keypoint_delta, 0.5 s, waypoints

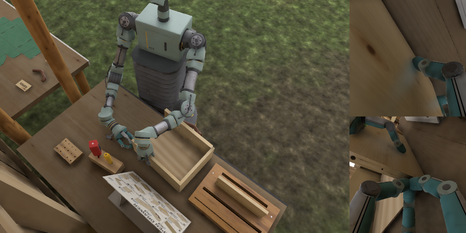R -223 1341 615, 72 17 -67, -13 99 11, 0, tips 0 -3 142, 6 6 142, -6 6 142. L -137 1333 540, -1 100 -1, -68 -2 -73, 8, tips 0 15 146, 5 -9 142, -4 -9 143. Base. Camera 2141, 2 86 52, 100 -2 0

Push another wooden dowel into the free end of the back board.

R512502489500495499499506500t500519488i487490490m513490490 L499515503473501470532500533t500458463i464527452m537528449 B500500500
